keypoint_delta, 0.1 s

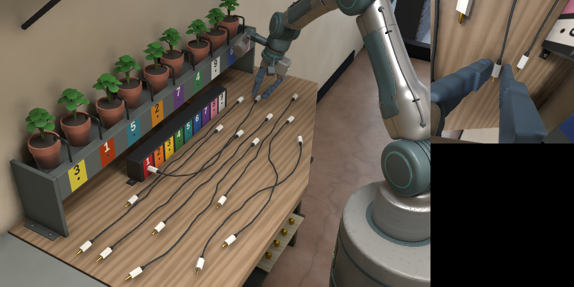R 142 844 1463, -27 96 10, -89 -29 36, 18. Base. Camera 886, 0 58 81, 100 -1 0

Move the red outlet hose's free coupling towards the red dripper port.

R495516499496500501504502499 B500500500
